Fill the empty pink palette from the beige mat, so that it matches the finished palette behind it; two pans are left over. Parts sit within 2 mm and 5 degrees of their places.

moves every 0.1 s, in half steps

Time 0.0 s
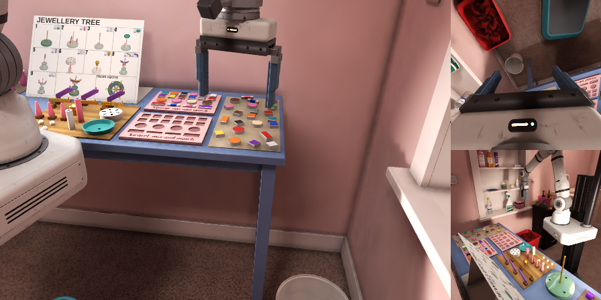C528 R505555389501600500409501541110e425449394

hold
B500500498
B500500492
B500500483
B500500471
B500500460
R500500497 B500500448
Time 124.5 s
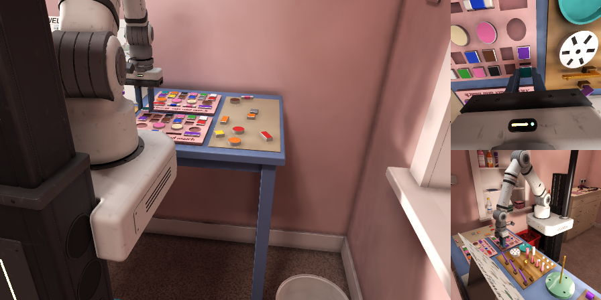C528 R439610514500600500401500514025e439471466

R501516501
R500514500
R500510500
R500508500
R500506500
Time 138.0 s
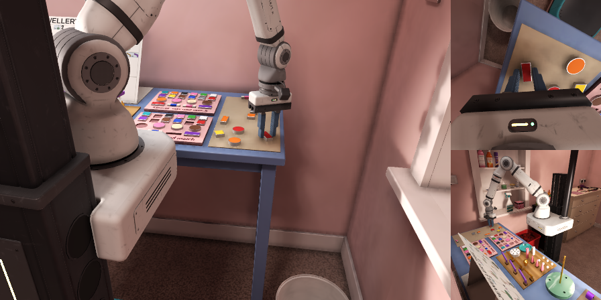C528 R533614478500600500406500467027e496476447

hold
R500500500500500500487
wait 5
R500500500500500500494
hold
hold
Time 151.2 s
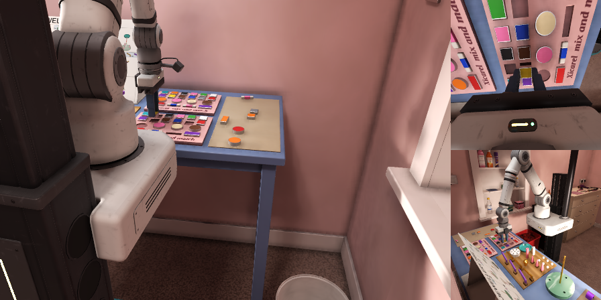C528 R447609503500600500486500401025e444467462

R501514499
R501512499
R500510500
R500508500
R500506500
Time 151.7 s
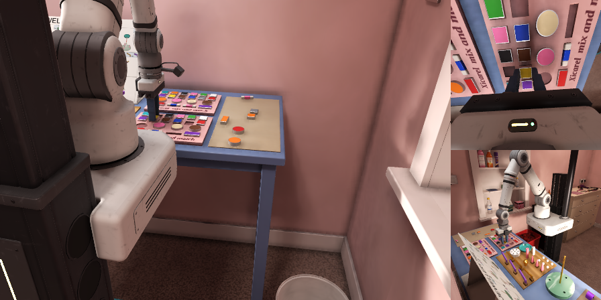C528 R447612503500600500486500401025e444469465

R500506500
R500506500500500500510
R500504500500500500504
R500502500
hold
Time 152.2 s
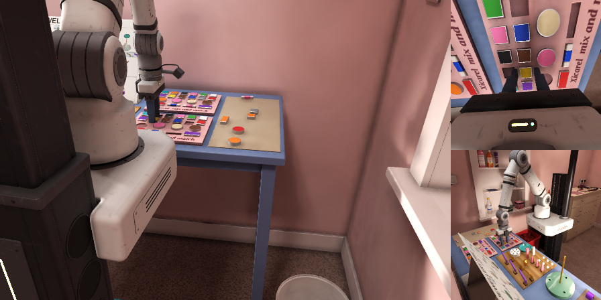C528 R447613503500600500486500401035e444470465

hold
hold
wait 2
R500490500
R501480501
R510468504
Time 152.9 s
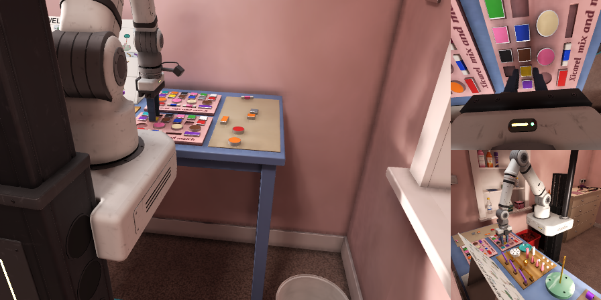C528 R447611503500600500486500401029e444469464

R524464506
R552466514500502500500
R576472523500504500504
R596484527500504500500
R604494528
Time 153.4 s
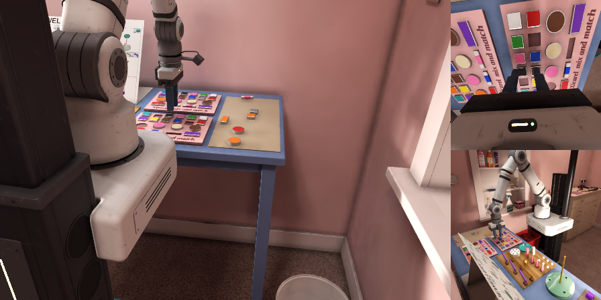C528 R464604508500600500484500401033e452466460

R606500528500504500500
R607502531
R609500531
R608500529499502499500
R608500529500504497500
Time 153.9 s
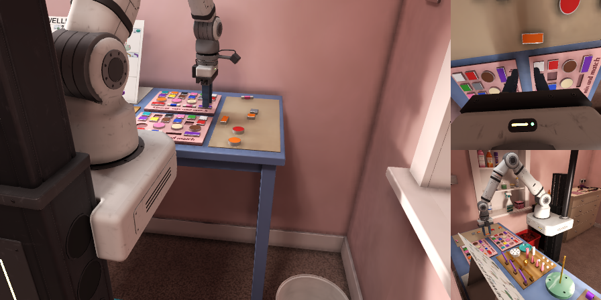C528 R491605516499600499482499402033e467472463

R607500531501504499500
R607500531501504499500
R607502531500504500500
R602506530
R596510527500504500500
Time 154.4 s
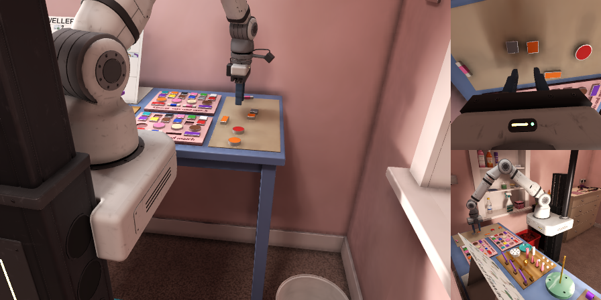C528 R517605523500600500479500402033e480481466

R579512523
R558514517501502499500
R532512510
R514508505
hold
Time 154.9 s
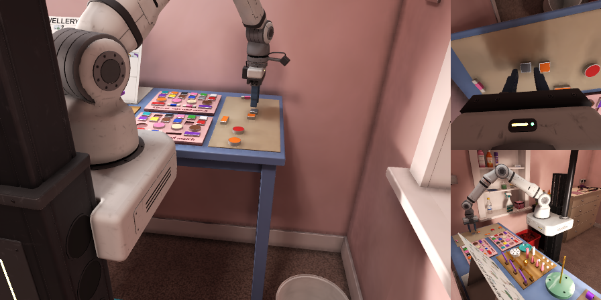C528 R528608526500600500477500403033e487489468

hold
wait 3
R500506500500502500500
R499514499
R500522497
R499524499
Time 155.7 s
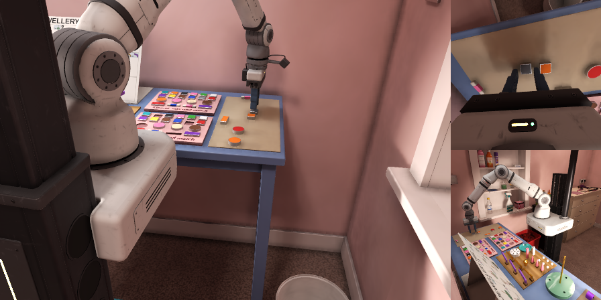C528 R528611526500600500477500403033e488490469

R500520500
R500514500
R500508500
R500506500
R500502500
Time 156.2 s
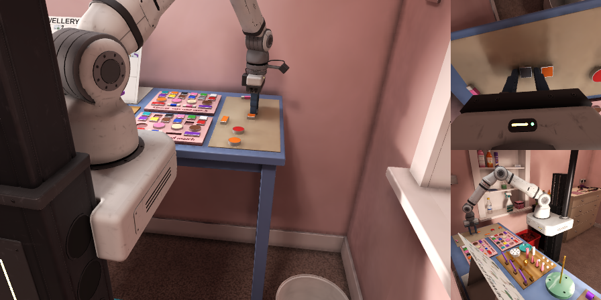C528 R528614526500600500476500403033e489493470

hold
R499498499500500500487
hold
R500500500
hold
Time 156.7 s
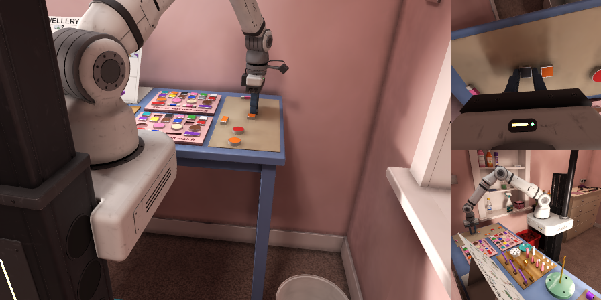C528 R527614526500600500477500403026e489493470

hold
hold
R500500500500500500494
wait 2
R500490500
R499480499
R491466495
R478460488
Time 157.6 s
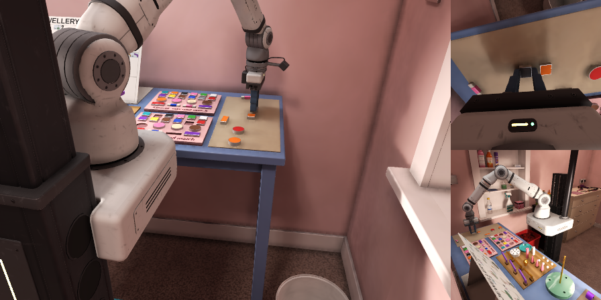C528 R527611526500600500476500403025e488490469

R455460478500498500500
R432470466500496500500
R415484457500496500500
R408494453499496501500
R405498453499496501500
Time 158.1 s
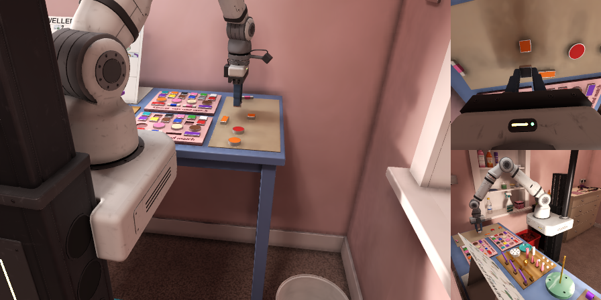C528 R510605517500600500479500402025e478478463

R405498453499496501500
R407498451500496500500
R407500451500496500500
R410502454500496500500
R415502457499496501500
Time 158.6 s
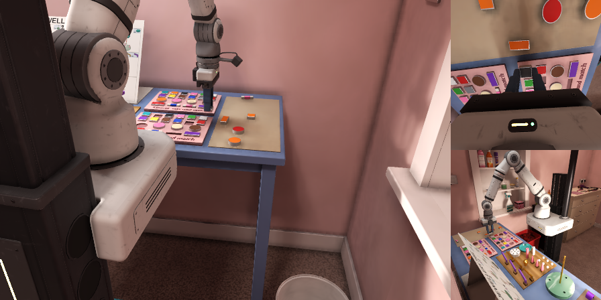C528 R487605506501600500482500402025e466468459

R430504464499496501500
R445508472499496501500
R465512482500496500500
R480514490
R491512495500498500500
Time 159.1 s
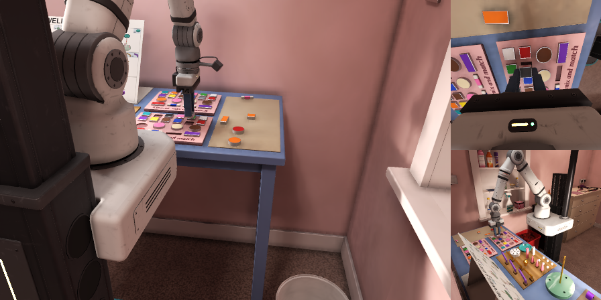C528 R475607499500600500486500401025e460466458

R499508499
hold
hold
R500500500
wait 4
R500504500
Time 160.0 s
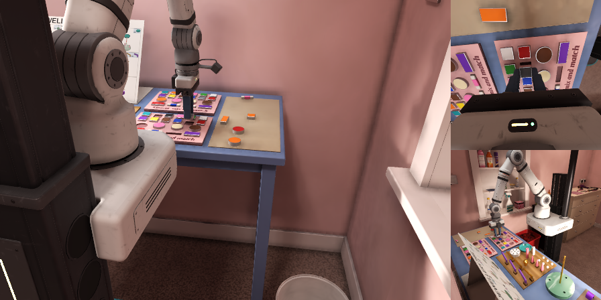C528 R475608499500600500486500401025e461467459

R500510500
R499516499500498500500
R500516500
R500514500
R500510500
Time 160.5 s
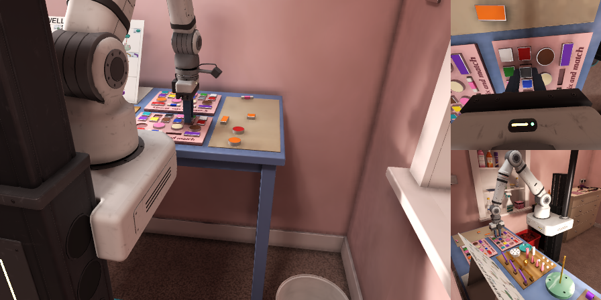C528 R475612499500600500487500401025e461469461

R500508500
R499506499
R500506500
R500508500500500500510
hold
